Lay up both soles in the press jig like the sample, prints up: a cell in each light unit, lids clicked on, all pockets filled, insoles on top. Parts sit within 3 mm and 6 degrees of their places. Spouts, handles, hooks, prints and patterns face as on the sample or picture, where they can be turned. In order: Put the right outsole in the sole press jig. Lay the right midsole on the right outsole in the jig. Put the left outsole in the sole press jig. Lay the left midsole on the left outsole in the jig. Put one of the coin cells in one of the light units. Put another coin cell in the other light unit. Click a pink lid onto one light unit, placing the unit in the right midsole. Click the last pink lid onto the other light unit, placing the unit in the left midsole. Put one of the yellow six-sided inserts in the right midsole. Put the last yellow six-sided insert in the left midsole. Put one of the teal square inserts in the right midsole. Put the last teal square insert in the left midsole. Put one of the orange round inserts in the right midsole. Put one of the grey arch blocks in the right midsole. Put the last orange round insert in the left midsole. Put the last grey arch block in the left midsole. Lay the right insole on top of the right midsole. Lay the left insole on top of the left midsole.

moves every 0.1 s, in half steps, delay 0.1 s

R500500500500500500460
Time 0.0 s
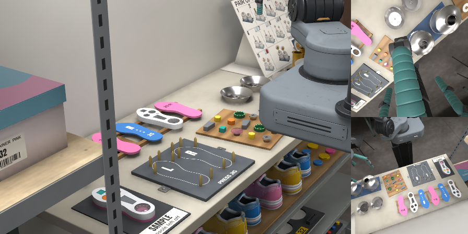C524 R567603664500600501560500580128e576514607

R492506500500500500460
R479514502500500500460
R455530504500502500500
R433546508500504500500
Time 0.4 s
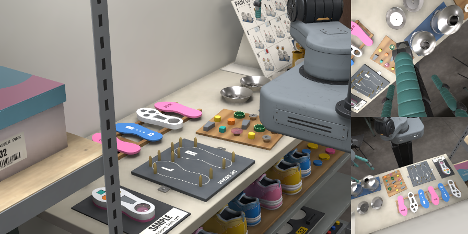C524 R564605664500600501561500580109e575514608

R416558509500504500500
R412560510500504500500
R410560508500506500500
R412560510502506501500
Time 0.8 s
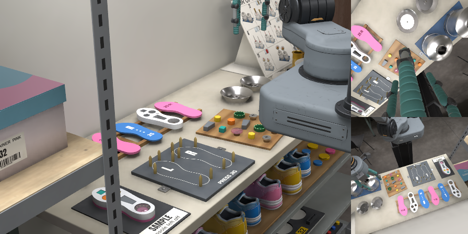C524 R546617666500600500563500577087e565518615

R410560510502506501500
R410560510502506501500
R414562511502506501500
R418566510
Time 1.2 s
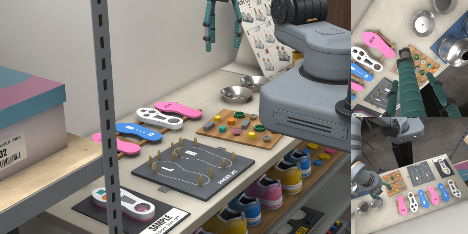C524 R527631668501600499567500574087e551525622

R424568510501504502500
R433570510501506502500
R443574509
R455576506
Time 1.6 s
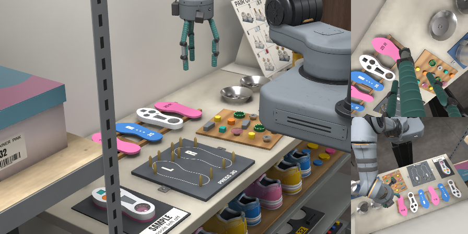C524 R511646669501600499570500572087e538536629

R465574505
R474574505
R482572505
R489570503
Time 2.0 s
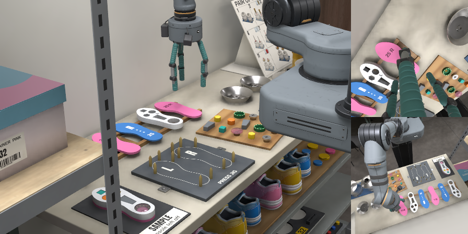C524 R504662670501600499570500572087e530547633

R493556502
R498538501
R499520502
hold
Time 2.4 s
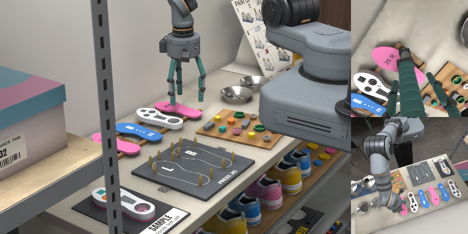C524 R503673670500600499570500572087e526556636

hold
hold
R501508498
R497516497500502500500
R497522497
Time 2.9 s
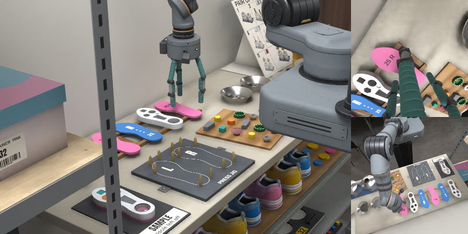C524 R503674670500600500570500572087e526557637

R498524499
R499518502
R500510500500500500478
R500504500
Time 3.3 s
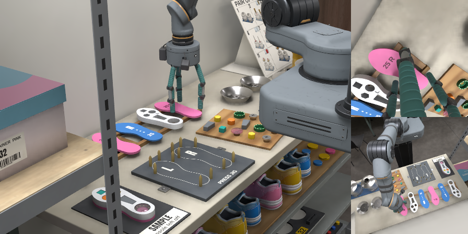C524 R503679670500600500570500571087e525561638

R500504500
hold
hold
hold
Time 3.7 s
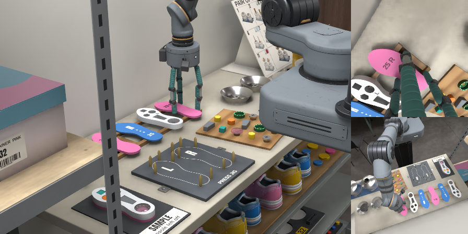C524 R502679670500600500570500571070e525561638

hold
R500482500500500500495
R502464494
R506444473
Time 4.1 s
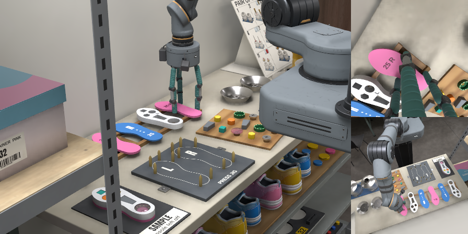C524 R502678670500600500570500571068e525560637

R512438443
R516456415
R520482395
R522496388499498498500
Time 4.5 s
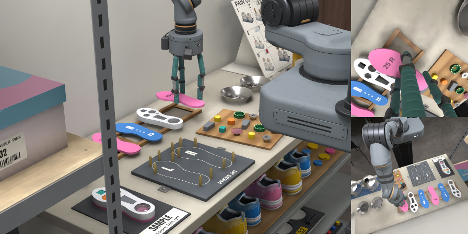C524 R505667659499600501570500571068e527546630

R522500388
R524500388
R523500392498498499500
R517500418
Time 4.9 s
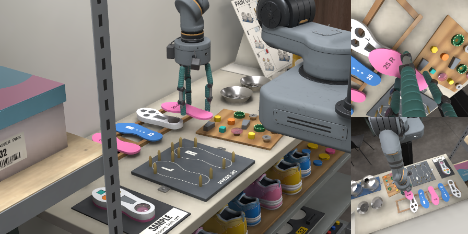C524 R509667635500600501570499572068e523537620

R513500446
R509500461
R509502463
R507500462
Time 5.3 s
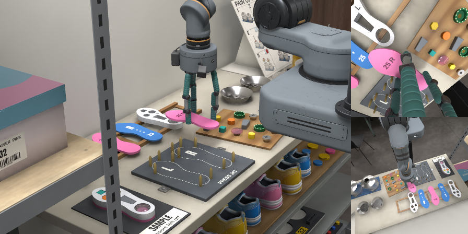C524 R512667621500600500569500572068e520534614

R509500461
R510500457
R511500453498498499500
R510500451e495500467
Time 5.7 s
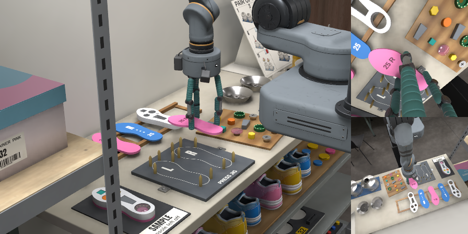C524 R514667613500600501569500572068e517534610

R510500451e565506440
R517504440e576508430
R526506418
R527516412
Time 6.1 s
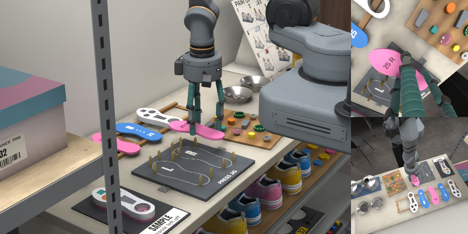C524 R514667605500600499568500573068e520534603

R520528429
R512524464500500500500
hold
R498504506
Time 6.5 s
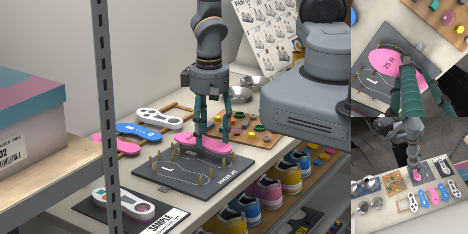C524 R518670593500600500568500573068e527538592

hold
hold
R501502498
R498512499
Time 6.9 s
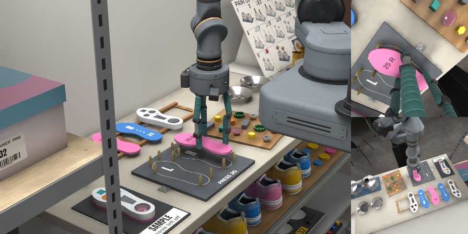C524 R518671593500600499568500573068e526538593

R498520499
R500526500
R498528499
R500530500500500500500
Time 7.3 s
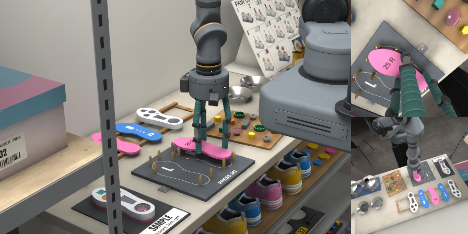C524 R518675593500600500568500573068e526542592

R500522500
R502514501500500500511
R500508500
hold
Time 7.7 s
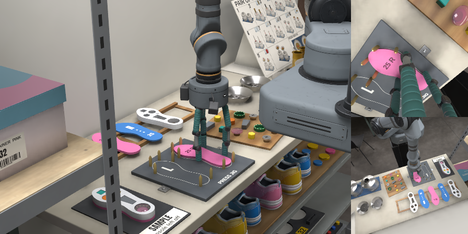C524 R518680593500600500568500573068e526547592

hold
hold
hold
R500482500
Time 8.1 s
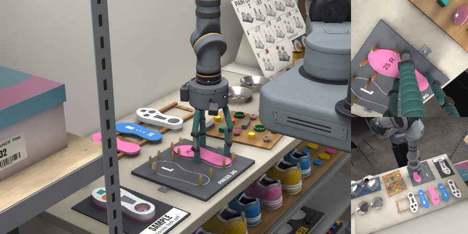C524 R518680593500600500568500573079e526548592

R498468499
R498476499
hold
hold
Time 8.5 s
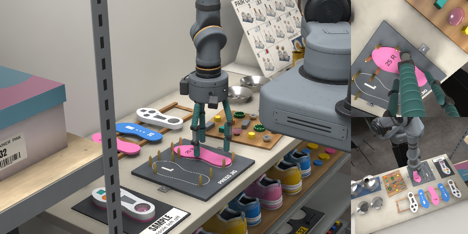C524 R517676593500600500568500573079e526543592

R502500499
Re501498498
Re498498499
Re482498505
hold
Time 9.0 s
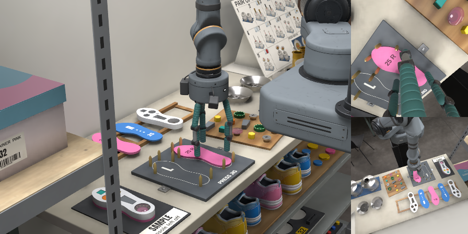C524 R518676593500600500568500573079e526543592

hold
Re454496508
Re454496508
R498498499500500500508
R474480495
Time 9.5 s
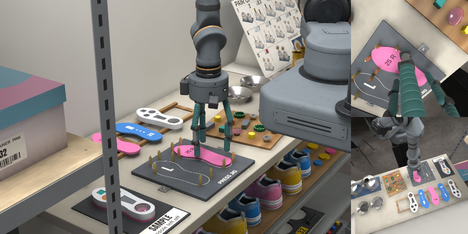C524 R518676593500600500568500573079e526543592

R445458488
R414462482
R396484479
R388496478e423502465
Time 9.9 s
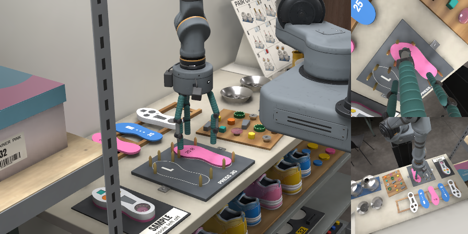C524 R505669590500600499568501573087e515537590

R388498478e461514468
R382494475499502502500
R386498478
R386502478
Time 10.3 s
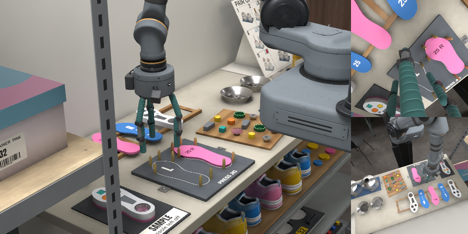C524 R481669585501600499569500572087e503539584

R386502478
R390500479
R390498479
R388500478501502502500
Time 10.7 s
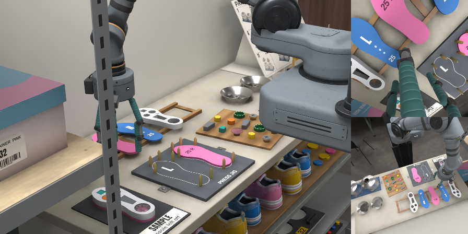C524 R457669580501600499569500572087e493546578

R387500480
R397504481
R411506483
R443514490
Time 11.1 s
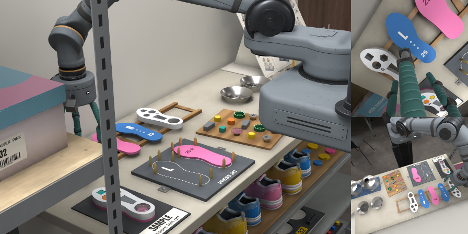C524 R435670575501600500569499572087e482558573

R472520496
R491516502
hold
hold
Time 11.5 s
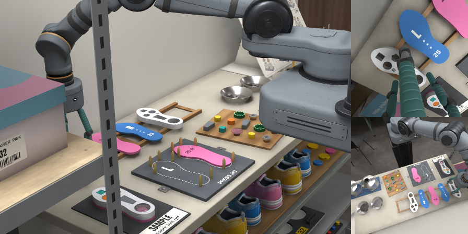C524 R429673575501600500569500572087e478567570

hold
R499512496500502500500
R500524494
R500526494
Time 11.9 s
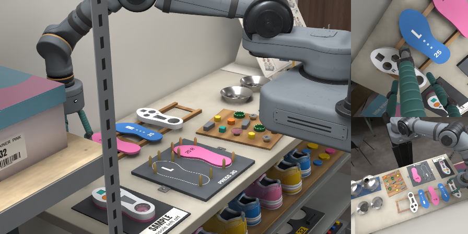C524 R429674574500600500570500571087e478567570

R501520498499500502478
R500510500
R501504502
hold
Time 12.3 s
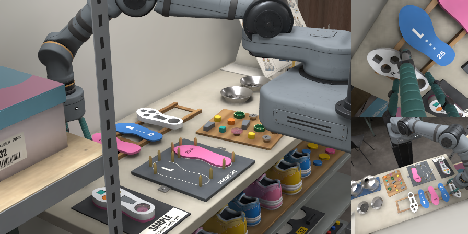C524 R429678574500600500570501571076e478570570

hold
hold
R501484498
R506464500501500498494
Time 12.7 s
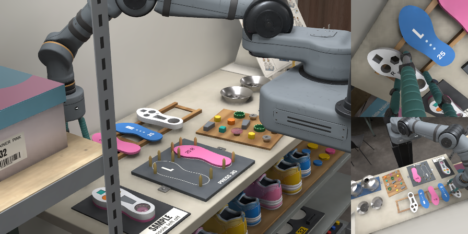C524 R430678574500600500570500571069e478570570

R527444506
R557440512
R586456520
R605482524
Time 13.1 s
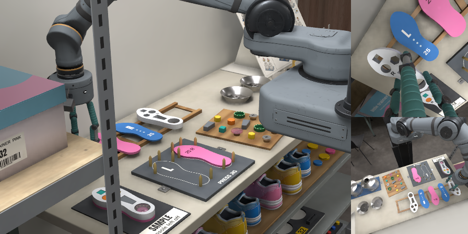C524 R437667575499600500570500571069e482558571

R612496524
R614500524499500498500
R614502522
R616502523
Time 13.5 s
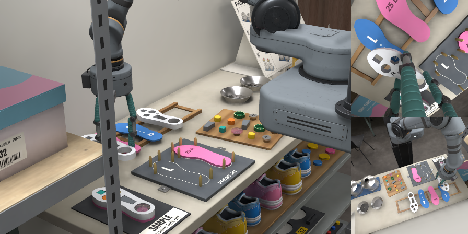C524 R461665581499600500570501571069e494543577

R614500524
R612500524499498498500
R612500524
R614500524e556482531
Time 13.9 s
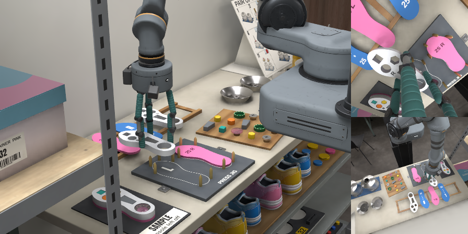C524 R485665586499600500569501572069e504536583

R614500522e562490530
R612500522e571494529
R598504520
R582510517
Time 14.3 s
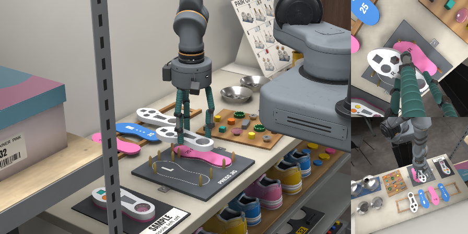C524 R509666591499600500569500572069e517533589

R549518510
R518522503
R502516501
R498506499
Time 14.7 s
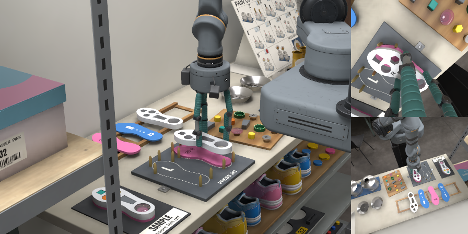C524 R518670593500600500569500572069e528537592

hold
hold
R501508498500498500500
R499518498
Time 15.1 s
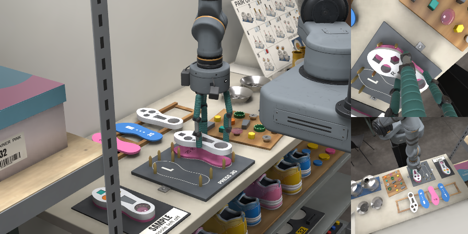C524 R518670593500600500569500572069e528537592

R501526498
R500528500
R500522500
R498514499500500500510
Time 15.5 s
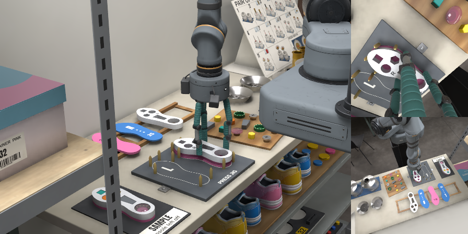C524 R518676593500600500569500573069e527543592

R498508499
hold
hold
hold
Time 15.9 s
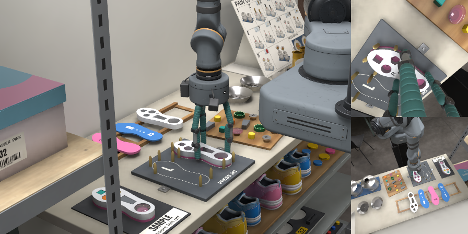C524 R518677593500600500569500573079e527545592

hold
R498482499
R493466502500498500508
R469462508500494500500
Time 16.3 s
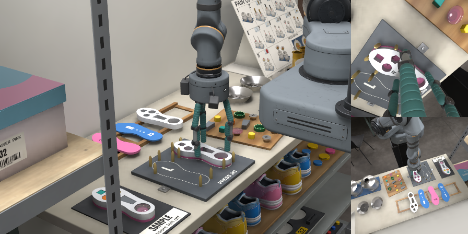C524 R518674593500600500569500573079e527543592

R445470511500486500500
R437484511500476500500
R440494512500466500500
R447498512500462500500
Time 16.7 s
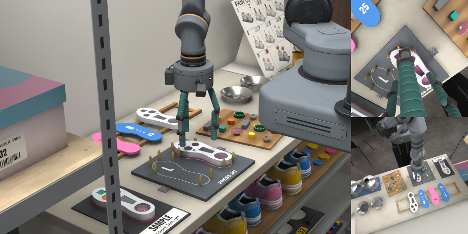C524 R506669595500600499558501581087e521537593

R446500514502462501500
R442502515502462501500
R440502512500462500500
R442500513500462500500
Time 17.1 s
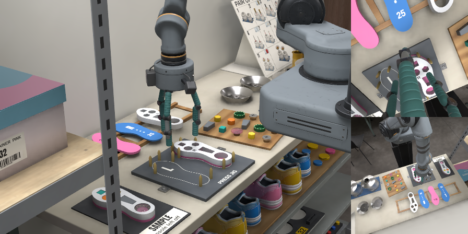C524 R494669598500600500532500595087e515539594

R444500513500462500500
R442500513499462502500
R442500513499462502500
R442500513501462502500
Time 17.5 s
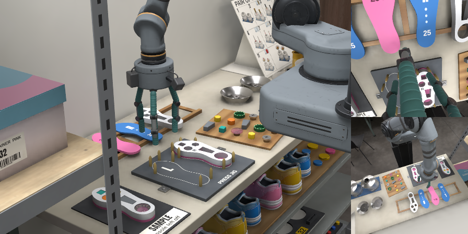C524 R482669600501600499504501600087e510542595

R442500513502462501500
R442500513500462500500
R442500513499464502500
R444500513501464502500
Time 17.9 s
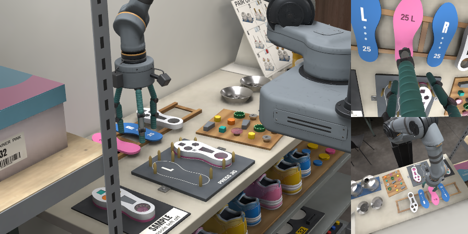C524 R470669603501600499476501597087e504547595

R444502513502464501500
R440508514500472500500
R438516513499480502500
R460524509
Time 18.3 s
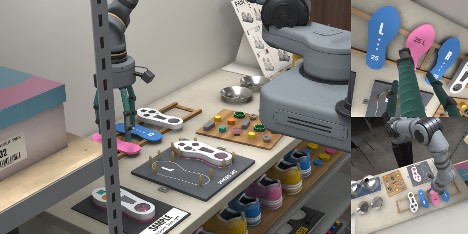C524 R457670606501600499454501589087e498553596

R485524502
R498514499
hold
hold
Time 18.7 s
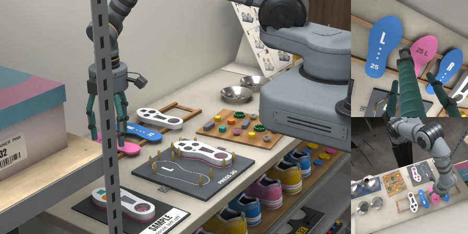C524 R454674606500600500452500588087e494559596

hold
R501514498
R502526494
R499526496
